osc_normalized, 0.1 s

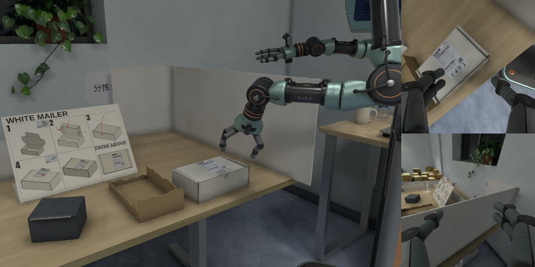R 457 -221 440, 90 39 -20, 42 -89 16, 92, tips 0 -55 146, 12 54 147, -12 54 147. L 406 232 158, 36 -28 -89, -91 -30 -28, 85, tips 0 51 145, 12 -50 147, -12 -50 147. Base. Camera 98 1196 495, 41 -87 -27, -91 -42 -1

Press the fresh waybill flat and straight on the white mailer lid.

[0.000, 0.000, 0.000, 0.000, 0.000, 0.000, -0.46, 0.000, 0.000, 0.000, 0.000, 0.000, 0.000, 0.000, 0.000, 0.000, -0.021, -0.004, 0.020, -0.054, -0.025, 0.135, -0.47, 0.000, 0.000, 0.000, 0.000, 0.000, 0.000, 0.000, 0.000, 0.000, 0.000, 0.000, 0.000]
